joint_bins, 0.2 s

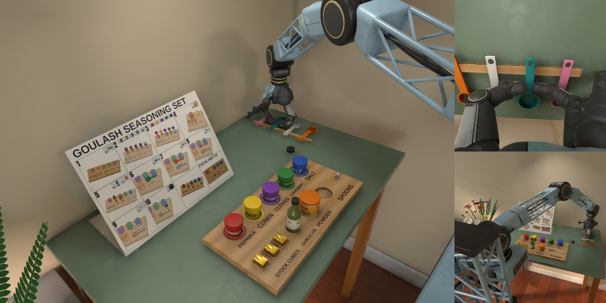R joints 22 72 -9 53 11 56 -38, 861 -395 14, 0 0 -100, 99 11 0, 9, tips 0 -18 158, 30 122 159, 0 14 160, -30 122 159. Torso joints 645. Camera 166 518 686, 60 -55 -58, -70 -72 -5

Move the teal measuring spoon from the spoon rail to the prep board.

128 126 128 130 128 128 128 0 128 132 126 128 124 131 128 123 125 128 124 131 128
